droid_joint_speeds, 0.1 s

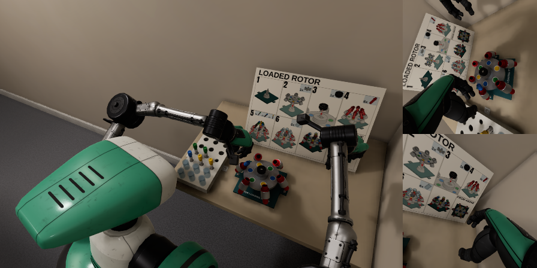R joints -10 126 43 88 99 -66 37, 648 -354 147, 0 0 -100, 98 -19 0, 59, tips 15 10 124, 24 83 126, 6 84 125, -10 40 66, -21 39 59. L joints 137 10 -87 91 87 -89 45, 519 -82 112, -3 29 -96, -85 50 18, 19, tips 15 -30 124, 24 -64 125, 6 -64 126, -10 -40 64, -22 -40 58. Torso joints 80. Base. Camera 85 -391 806, 47 49 -73, 62 -78 -12

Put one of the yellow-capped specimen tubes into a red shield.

[0.01, 0.00, 0.00, 0.01, -0.01, 0.00, 0.01, 0.39, 0.000, 0.000, 0.000, 0.000, 0.000, 0.000, 0.000, 0.000, 0.000, 0.000, 0.000, 0.000, 0.000, 0.000, 0.000, -0.29, 1.20, 0.26, 1.16, -0.03, 0.51, 0.02, 0.80, 0.000, 0.000, 0.000, 0.000, 0.000, 0.000, 0.000, 0.000, 0.000, 0.000, 0.000, 0.010, 0.000, 0.000, 0.000, 0.002, 0.000, 0.000, 0.00]
